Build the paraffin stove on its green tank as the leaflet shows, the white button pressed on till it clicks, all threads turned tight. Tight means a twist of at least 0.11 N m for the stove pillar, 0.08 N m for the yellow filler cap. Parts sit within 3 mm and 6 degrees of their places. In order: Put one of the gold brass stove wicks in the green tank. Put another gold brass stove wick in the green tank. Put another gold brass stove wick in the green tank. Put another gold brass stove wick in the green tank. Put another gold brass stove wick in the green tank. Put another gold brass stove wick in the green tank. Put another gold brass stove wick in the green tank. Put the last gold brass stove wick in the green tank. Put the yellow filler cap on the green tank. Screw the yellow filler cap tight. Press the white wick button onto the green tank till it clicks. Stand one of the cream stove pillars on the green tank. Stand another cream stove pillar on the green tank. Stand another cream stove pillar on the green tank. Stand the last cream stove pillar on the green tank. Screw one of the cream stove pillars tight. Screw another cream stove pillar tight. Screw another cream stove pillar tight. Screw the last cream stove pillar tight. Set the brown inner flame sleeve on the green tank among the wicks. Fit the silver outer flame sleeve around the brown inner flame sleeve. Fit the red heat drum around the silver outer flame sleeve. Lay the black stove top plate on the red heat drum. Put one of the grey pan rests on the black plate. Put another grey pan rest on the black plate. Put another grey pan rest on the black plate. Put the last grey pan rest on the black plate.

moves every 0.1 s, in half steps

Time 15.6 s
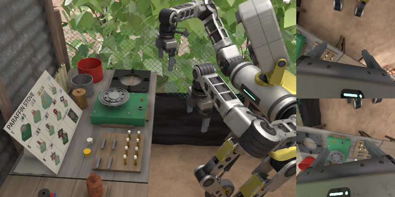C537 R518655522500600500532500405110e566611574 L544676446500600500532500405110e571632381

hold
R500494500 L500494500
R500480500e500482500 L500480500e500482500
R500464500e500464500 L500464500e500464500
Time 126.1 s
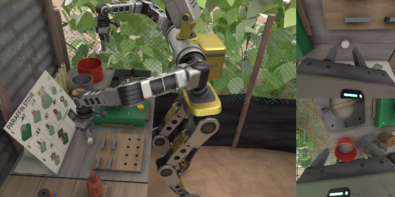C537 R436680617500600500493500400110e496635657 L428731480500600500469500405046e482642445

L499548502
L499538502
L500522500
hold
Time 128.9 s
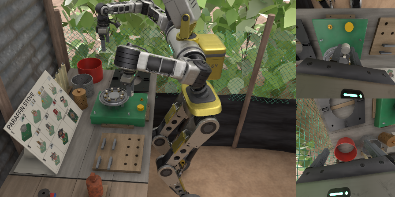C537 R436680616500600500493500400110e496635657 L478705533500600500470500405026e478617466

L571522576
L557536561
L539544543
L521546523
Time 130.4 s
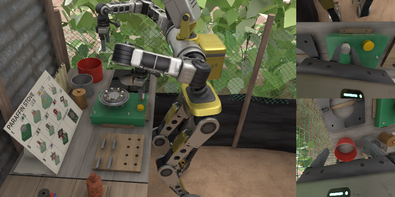C537 R436680617500600500493500400110e496635657 L489720545500600500470500405026e474625486

L500518500
L499514502
L500514500
hold
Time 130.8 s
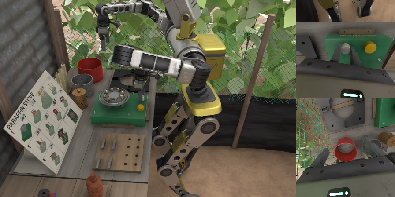C537 R436680616500600500493500400110e496635657 L489723545500600500470500405026e474627487

hold
hold
L500510500500500500490
L500520500e499508509
L500528500e499512513
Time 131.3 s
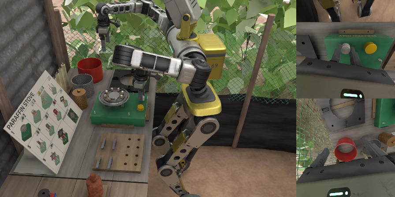C537 R437680616500600500493500400110e496635657 L489723545500600500470500405026e474627487

L500536500
hold
L500528500
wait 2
L500514500
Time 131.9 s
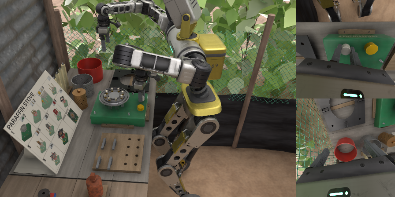C537 R437680616500600500493500400110e496635657 L489724545500600500470500405026e474628488

L500502500
L500500500500500500500
hold
hold
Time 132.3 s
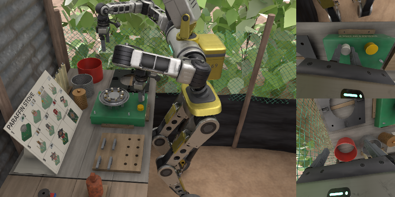C537 R436680617500600500493500400110e496635657 L489724545500600500469500405026e474627488

hold
L500496500500500500509
L500492500
L500488500
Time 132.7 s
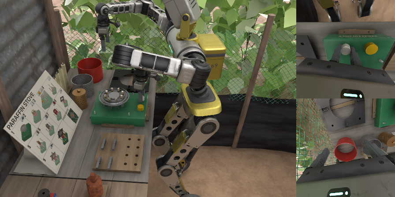C537 R436680617500600500493500400110e496635657 L489724545500600500470500405027e474627488

L500486500500500500509
L499488502
hold
hold
hold
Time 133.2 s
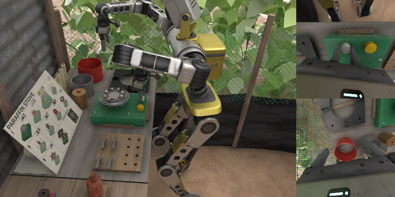C537 R436680616500600500493500400110e496635657 L489723545500600500470500405027e474626488

hold
L500496500500500500513
hold
hold
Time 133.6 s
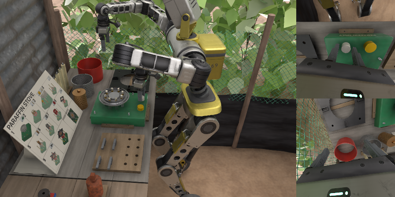C537 R436680616500600500493500400110e496635657 L489722545500600500470500405040e474626487

hold
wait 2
R480502490501500506493 L500484500
R457504478501500510479 L500466496
R435506465502500515500 L496454476500498500500
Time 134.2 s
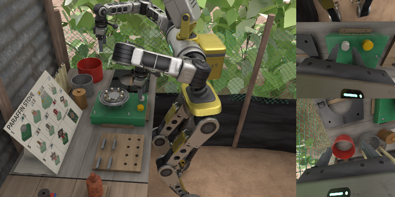C537 R432681614496600500493500400089e493635655 L489719545500600500469500405040e474624486

R420508458502500520486 L489450453500496500500
R412508453501500522500 L484450427500494500500
R409508453501500522486 L481452409500492500500
R407510452503500523500 L479458400500492500500e540464389
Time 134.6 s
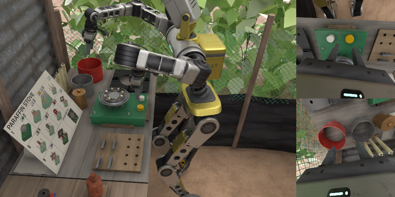C537 R411683604480598502493500400061e482634646 L485706527500600500474500403040e478616468

R408510451503500523486 L478462398500492500500e551470390
R409510453503500523500 L478464398498492499500
R410512456501500524490e457498443 L478464398498490499500
R416516460501500522500e462502444 L478466398500490500500
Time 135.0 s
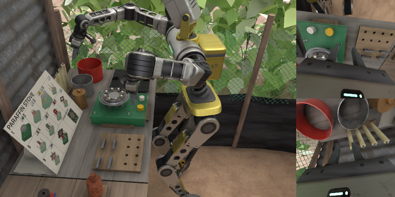C537 R392686594465593503493501400037e472635634 L481698505500600501481501402040e491612444

R428518465501500517500e467512447 L479466396500492500500
R450520479500500512500 L478468395498492499500
R470518491 L477468397498490499500
R487512499 L477468397498490499500e579534433
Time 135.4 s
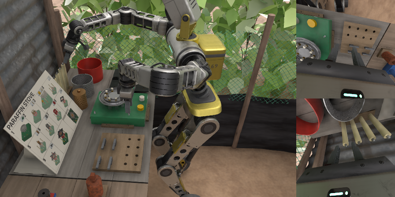C537 R382690590459591503492500400037e467637626 L476691483500600501487501401040e509615425

R496504500501500503497 L476468394497492501500e574538445
R498500499501500503497 L477470397497492501500
R500500500500500500500 L479470405498492499500
L483476421498492499500
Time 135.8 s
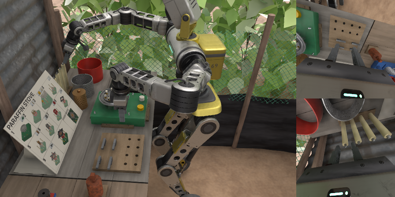C537 R382690590458591504492501400034e467637625 L471685462501600501493501400040e524622414

L485482444e526522485
L492490471e510518492
L496498491e501506498
hold
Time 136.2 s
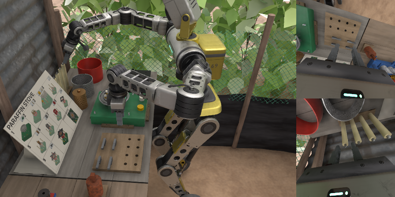C537 R382690590458591504492500400034e466637625 L470683456500600500494500400040e527626412

L500500500500498500500
L500500500
R499502502
R493514503
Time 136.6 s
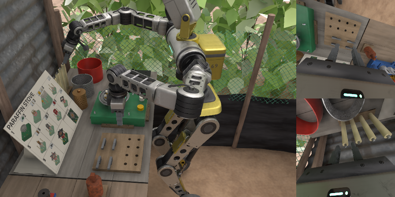C537 R381690590458591504492500400034e467637625 L470683456500600501495501400040e527626412

R490530505
R485542505
R482544503
R480546502
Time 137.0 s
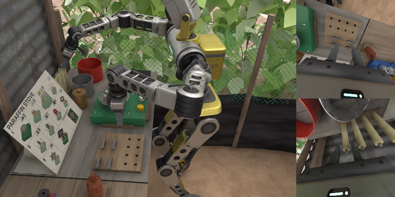C537 R378699591458591504492500400034e465641623 L470683456500600501495501400040e527626412

R478544501
R481538500
R486528501
R492516502
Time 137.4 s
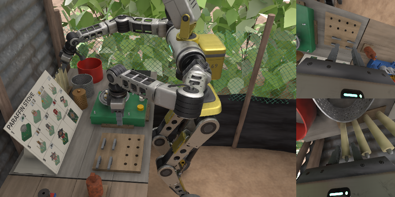C537 R374706591458591504492500400034e463646618 L470683456500600501495501400040e527626412

hold
hold
R500498500500500500482
hold
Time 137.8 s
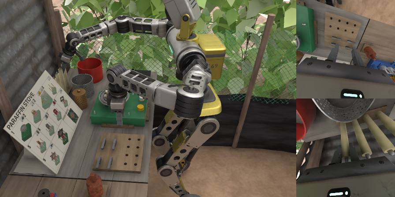C537 R374707591458591504492500400022e463646617 L470683456500600501495501400040e527626412

hold
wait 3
R501472498
R501442498
R501414498
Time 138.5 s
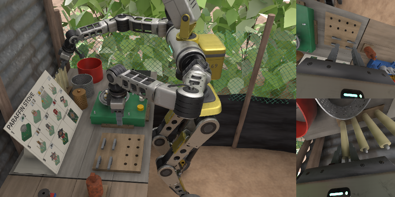C537 R374703591458591504492500400022e463644618 L470683456500600501495501400040e527626412

R502398497
R506388494
R509388489
R514392481
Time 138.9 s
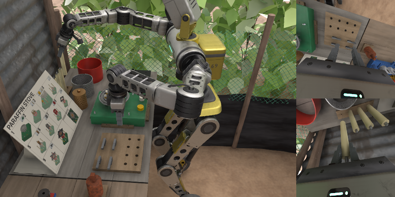C537 R376678590458591504492500400022e464633618 L470683456500600501495501400040e527626412

R519396472
R529408461
R536424449
R546454437
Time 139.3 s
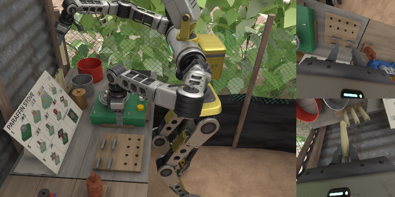C537 R381658582458591504492500400022e465624616 L470683456500600501495501400040e527626412

R554482427
R558510421
R560528417
R561538416
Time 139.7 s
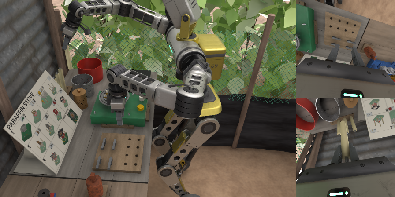C537 R394658565458591504492501400022e465622614 L470683456500600501495501400040e527626412

R563540417
R564540415497498501500e492500474
R563538417
R561536416
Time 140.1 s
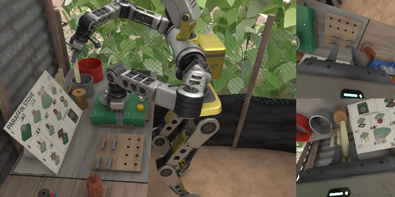C537 R407667546457590502493499400022e463622609 L470683456500600501495501400040e527626412

R561540416
R560540417
R561542420
R558544425
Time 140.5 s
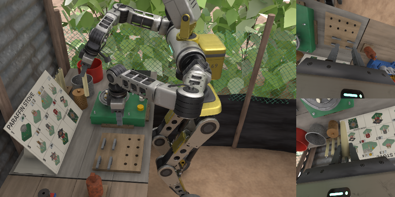C537 R420676528458590503493500400022e461624597 L470683456500600501495501400040e527626412

R550544434500500500500
R533540454
R517532475
R506518490
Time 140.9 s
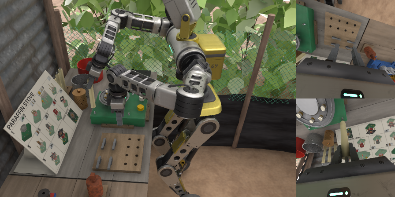C537 R428684518457590503493500400022e460628587 L470683456500600501495501400040e527626412

hold
hold
hold
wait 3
R501514503501500498500
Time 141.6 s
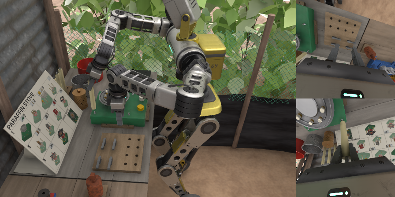C537 R428685517458591503493500400022e460628587 L470683456500600501495501400040e527626412

R500528504
R499530502
R500524500
R500520500
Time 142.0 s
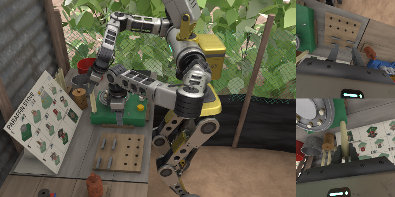C537 R428691518458591503493500400022e460631587 L470683456500600501495501400040e527626412

R500516500
R500510500
hold
hold
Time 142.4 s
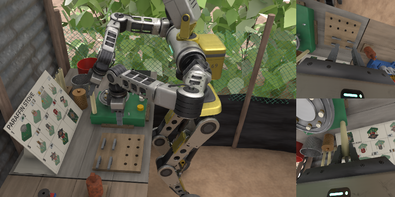C537 R428693518458591503493500400022e460632587 L470683456500600501495501400040e527626412

hold
R500502500500500500512
hold
hold
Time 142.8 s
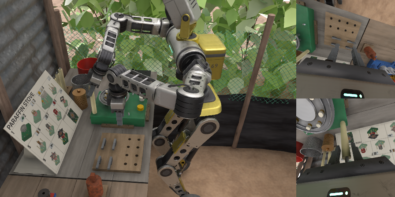C537 R428693518458591503493500400034e460632587 L470683456500600501495501400040e527626412

hold
R500500500
hold
hold
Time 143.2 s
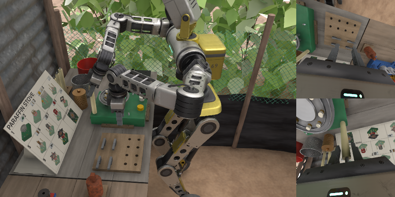C537 R428693518458591503493500400034e460632587 L470683456500600501495501400040e527626412

hold
hold
hold
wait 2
R510478499
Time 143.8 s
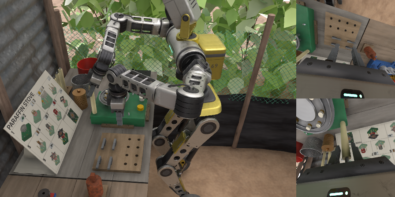C537 R428693518458591503493500400034e460632587 L470683456500600501495501400040e527626412

R521454501
R527430505
R525422513500498500500
R512434522500494500500
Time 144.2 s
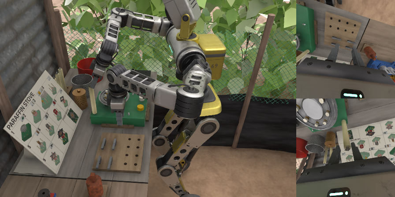C537 R432682518458591503493500400034e461625589 L470683456500600501495501400040e527626412

R493456534500492500500
R470480549500492500500
R452500562500490500500
R439514573500486500500
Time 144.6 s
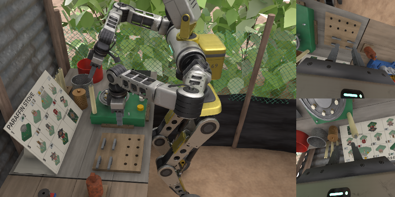C537 R428674529458591500500500400034e462623601 L470683456500600501495501400040e527626412

R433518579501484503500
R432518580501484503500
R433518579499486502500
R433516579499486502500
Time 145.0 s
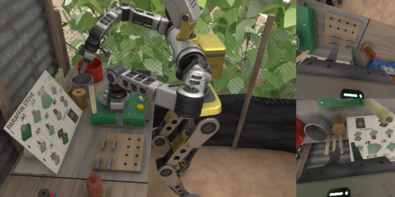C537 R413678546457590494512499401034e464628616 L470683456500600501495501400040e527626412

R433516579500486504500
R433518579500486504500
R433518579500486504500
R433516579500484504500
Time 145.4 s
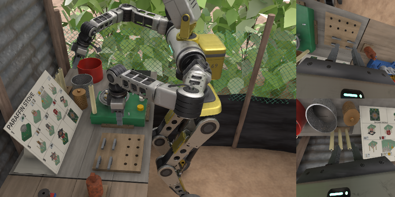C537 R399682564456589489522499403034e467634626 L470683456500600501495501400040e527626412

R431516578500484504500
R434522570501486503500
R441528558501490503500
R457528535501494503500
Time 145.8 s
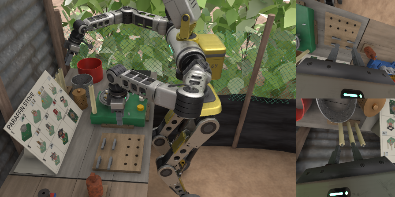C537 R385687579455588484532500405034e468638629 L470683456500600501495501400040e527626412

R473524514501496503500
R487514502
hold
hold
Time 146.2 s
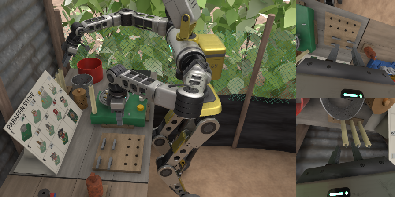C537 R381690581454587484534500406034e467641628 L470683456500600501495501400040e527626412

hold
hold
R490520496
R478542494
R473556490
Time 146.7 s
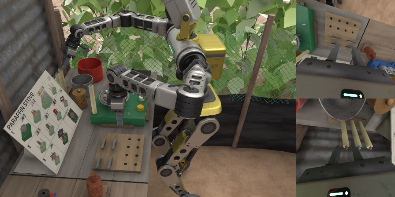C537 R379695580454587484534500406034e466643625 L470683456500600501495501400040e527626412

R473556490
R476550493
R481540493
R489524495
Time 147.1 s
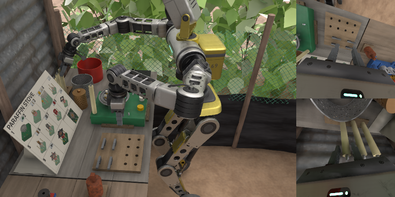C537 R374705578454588484534500406034e463648618 L470683456500600501495501400040e527626412

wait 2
R500498500500500500482
hold
R500500500
hold
